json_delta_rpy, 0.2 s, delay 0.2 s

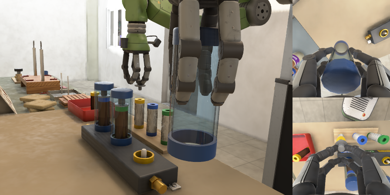R 471 -124 177, 0 0 -100, -34 94 0, 12, tips 19 -13 146, 18 15 146, -18 5 143, -18 -7 143. L 501 437 252, 0 0 -100, -20 -98 0, 35, tips 19 25 145, 18 -26 145, -18 -26 145, -18 26 145. Base. Camera 617 707 300, -21 -95 -21, -98 21 3

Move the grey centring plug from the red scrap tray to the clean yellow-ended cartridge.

{"right": {"position": {"x": -1.0, "y": -1.4, "z": -12.7}, "grip": 0.00}, "left": {"grip": 0.16}}
